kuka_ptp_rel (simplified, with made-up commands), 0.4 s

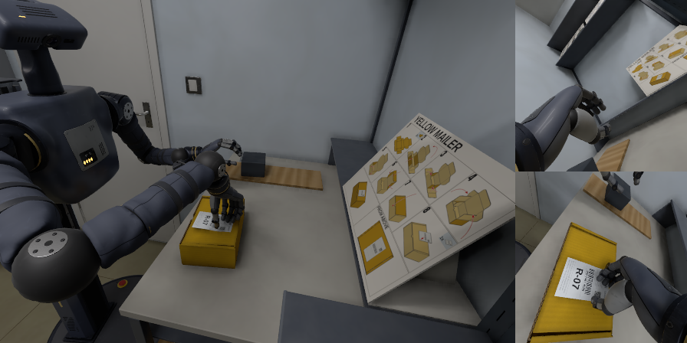R joints 79 35 -81 102 84 -69 -5, 500 -57 96, -6 -18 -98, 33 92 -19, 31, tips 15 24 124, 21 71 126, 4 69 125, -13 70 122, -27 72 109. L joints -7 38 -20 135 127 39 -104, 509 219 173, 91 -1 -40, -40 0 -91, 28, tips 15 -25 124, 21 -69 125, 4 -69 125, -13 -69 122, -28 -71 109. Torso joints 675. Base. Camera 617 -618 564, -3 88 -47, 100 5 4

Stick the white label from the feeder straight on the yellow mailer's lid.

R: PTP_REL {A1 0.08, A2 -0.16, A3 -0.01, A4 -0.08, A5 0.00, A6 -0.09, A7 0.09}
R: GRIP(32.6)
R: SET_index({index_x -0.6, index_y -1.1, index_z -0.9})
L: PTP_REL {A1 -0.53, A2 1.66, A3 2.55, A4 -0.16, A5 3.14, A6 -0.88, A7 0.14}
L: GRIP(30.4)
L: SET_little({little_x 0.1, little_y -1.0, little_z 0.0})
